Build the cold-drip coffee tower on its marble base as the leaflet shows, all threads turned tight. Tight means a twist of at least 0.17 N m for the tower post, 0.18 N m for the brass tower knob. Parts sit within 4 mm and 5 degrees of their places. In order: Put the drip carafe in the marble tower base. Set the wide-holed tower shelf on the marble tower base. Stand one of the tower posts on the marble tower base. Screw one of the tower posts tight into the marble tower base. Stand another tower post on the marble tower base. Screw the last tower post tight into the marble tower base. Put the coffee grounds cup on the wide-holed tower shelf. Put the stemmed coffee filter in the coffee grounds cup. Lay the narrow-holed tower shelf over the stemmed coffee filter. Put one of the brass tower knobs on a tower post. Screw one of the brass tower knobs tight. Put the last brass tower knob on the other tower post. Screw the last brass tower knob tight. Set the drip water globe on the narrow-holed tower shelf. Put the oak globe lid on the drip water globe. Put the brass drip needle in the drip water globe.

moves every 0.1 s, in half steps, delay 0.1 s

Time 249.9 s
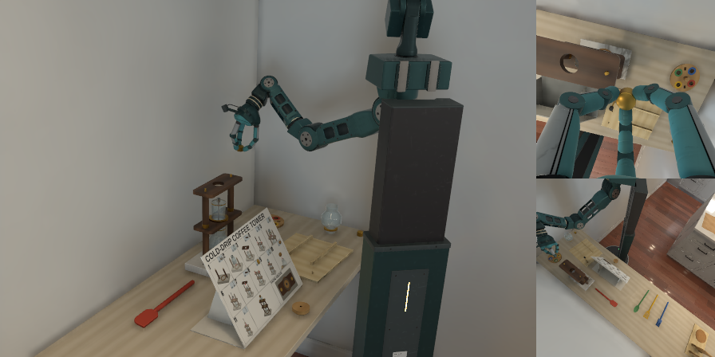C519 R479658783481598496565516574021t500482652i516509652m484509652e543635759

R482522469496472492500i486495494m513492493
R488526475496476494500i486495494m513492493
R493528482498484494500i486495494m513492493
R497526490498492496500i486495494m513492493
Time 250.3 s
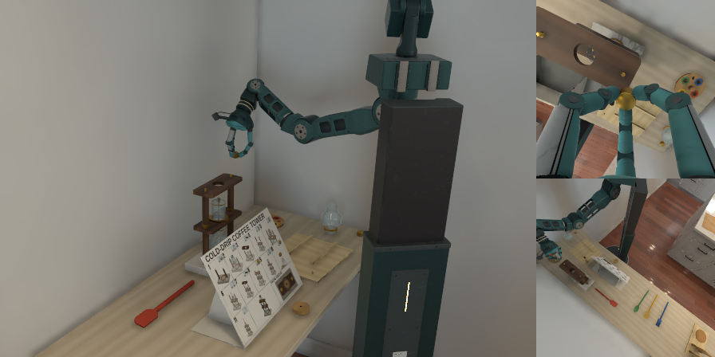C519 R476663777488599490551515585021t500482652i516509652m484509652e539630758

R500518496i486495493m513492493
Ri486495493m513492493
Ri486495494m513492493
Ri486495494m513492493
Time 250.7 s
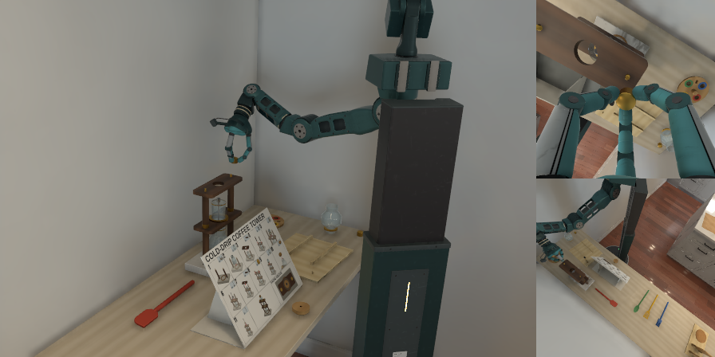C519 R476666776489599489549515586021t500482652i516509652m484509652e539631758

Ri486495494m513492493
Ri486495494m513492493
R498502500i486495494m513492493
R492512496498498502500i486495494m513492493
